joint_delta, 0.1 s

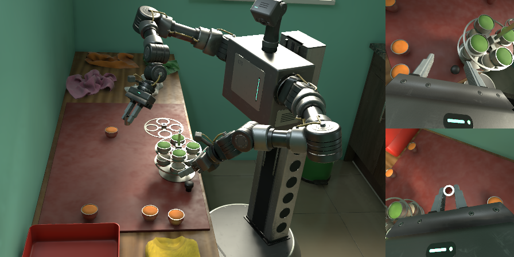R joints 109 27 -108 118 -54 -30 -27, 599 -101 173, 65 28 -71, 39 -92 0, 22. L joints 110 63 -120 128 -30 -7 -84, 501 232 132, 42 -57 -71, -81 -59 0, 73. Torso joints 661. Base. Camera 1168 1424 1083, -43 -75 -50, -89 45 8

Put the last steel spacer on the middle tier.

R538416513540438497634492 L474463488426525448545500 T499 B500500500
